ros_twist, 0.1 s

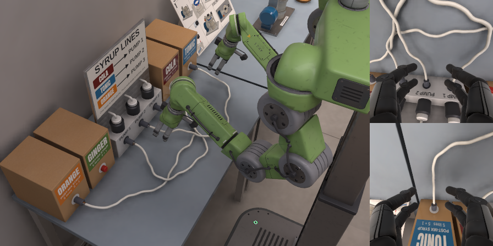R 491 -330 111, 32 -10 -94, 2 99 -10, 58, tips 18 -37 146, 18 37 146, -18 37 146, -18 -37 147. L 495 85 112, 32 -9 -94, 2 100 -9, 58, tips 19 37 147, 18 -37 146, -18 -37 147, -18 37 147. Base. Camera -29 907 1198, 33 -59 -74, -88 -48 0

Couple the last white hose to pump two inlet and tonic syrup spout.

finished: true
